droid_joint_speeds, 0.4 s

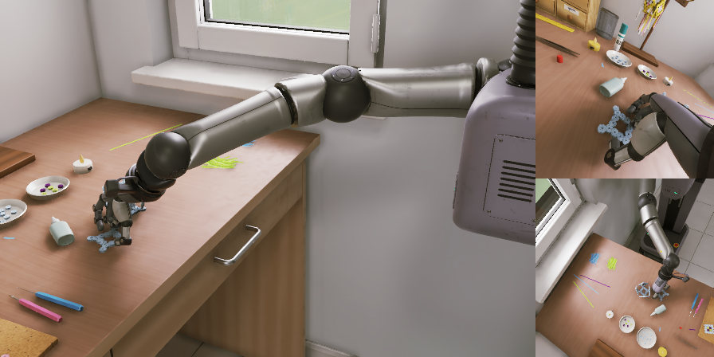R joints 92 -17 69 39 -109 -55 99, 640 200 4, 13 34 -93, 93 -37 0, 32, tips 13 8 91, 13 70 92, 5 36 63, -8 34 56. Torso joints 592. Camera 18 803 535, 42 -78 -46, -89 -45 -3

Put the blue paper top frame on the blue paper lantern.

[-0.03, -0.04, -0.01, -0.09, 0.02, 0.01, -0.05, 0.60, 0.000, 0.000, 0.000, 0.000, 0.000, 0.000, 0.000, 0.000, 0.000, 0.000, 0.000, 0.000, 0.000]
